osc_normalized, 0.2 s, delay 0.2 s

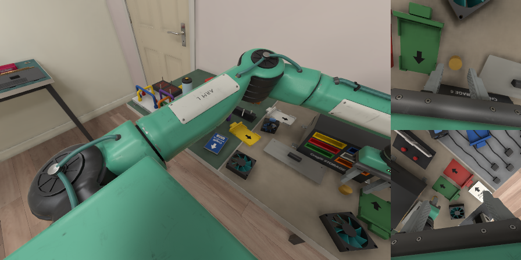R 583 -349 283, 0 0 -100, -64 -77 0, 96. L 576 -173 53, 0 1 -100, -7 100 1, 43. Base. Camera 115 52 474, 51 48 -71, 68 -73 0

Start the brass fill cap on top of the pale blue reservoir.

[0.000, 0.000, 0.000, 0.000, 0.000, 0.000, -0.74, 0.000, 0.000, 0.000, 0.000, 0.000, 0.000, 0.21, 0.000, 0.000, 0.000]
